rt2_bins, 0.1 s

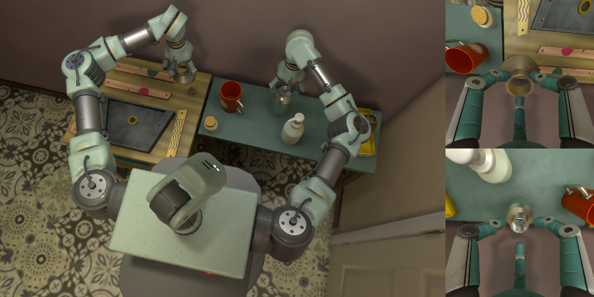R 579 -185 179, 0 0 -100, 49 87 0, 53, tips 0 -35 147, 31 18 146, -30 18 147. L 556 182 221, 0 0 -100, -54 84 0, 39, tips 0 27 145, 24 -13 145, -24 -14 145. Base. Camera -32 -98 1238, 30 8 -95, 20 -98 -1

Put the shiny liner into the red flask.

0 128 128 123 128 128 128 159 128 128 128 128 128 128 128 128 128 128 128 128 128 128 128 212 128 128 128 128 128 128 128 128 128 128 128 128
